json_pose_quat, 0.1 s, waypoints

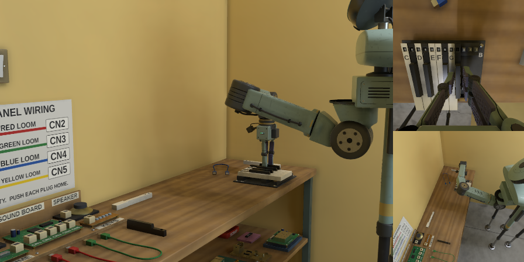R 519 -451 63, 0 -1 -100, -29 -96 1, 18. Base. Camera 315 1402 440, 25 -96 -14, -97 -26 0
{"arm": {"position": [0.519, -0.451, 0.063], "rotation": [0.003, 0.989, -0.147, 0.000], "gripper": 0.018}, "base": [0.000, 0.000, 0.000]}

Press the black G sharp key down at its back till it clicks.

{"arm": {"position": [0.524, -0.450, 0.078], "rotation": [0.001, 0.989, -0.150, -0.001]}}
